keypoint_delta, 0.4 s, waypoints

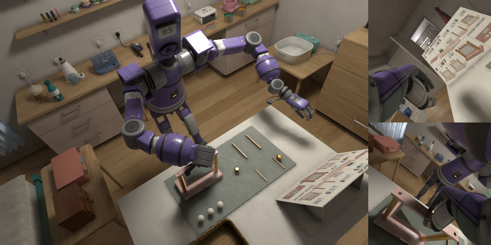R -75 862 495, 9 100 3, -49 2 87, 8, tips 15 31 124, 15 63 125, 7 45 63, -10 43 56. L 501 946 766, 49 83 -26, -46 50 73, 22, tips 15 -28 125, 24 -65 126, 7 -65 126, -10 -40 66. Base. Camera 1087, -12 75 65, 99 15 0

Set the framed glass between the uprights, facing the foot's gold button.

R500504500496500506504499493t501506498i501493498m500500500r500500500 L500500500502498497498502504t500500500r500500500 B500500500
